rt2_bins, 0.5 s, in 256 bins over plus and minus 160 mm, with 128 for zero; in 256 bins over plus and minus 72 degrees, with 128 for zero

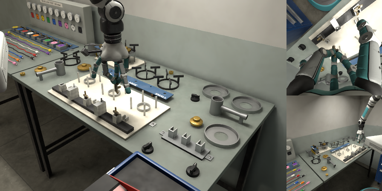R 504 29 160, 0 -1 -100, 91 42 0, 1, tips 0 -7 146, 89 -29 145, 6 8 147, -6 8 147, -97 -31 142. Base. Camera 258 -774 589, 35 78 -51, 91 -41 0

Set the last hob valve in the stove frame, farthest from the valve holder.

0 63 223 135 128 128 128 255 128 127 128 128 128 128 128 127 127 127 127 128 128 128 128 128 128 128
